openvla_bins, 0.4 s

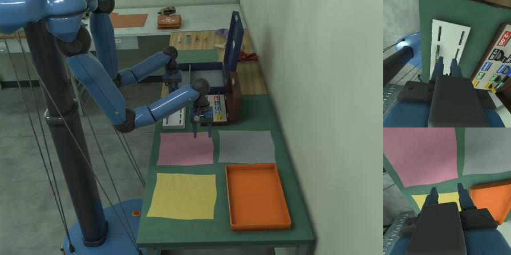R 46 27 1614, 5 82 56, 100 -4 -3, 50. L -94 -183 2008, 5 83 56, 100 -3 -4, 20. Base. Camera 1070, -5 -83 -56

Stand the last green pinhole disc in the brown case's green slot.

128 128 128 128 128 128 135 108 152 142 128 128 128 54 128 128 128
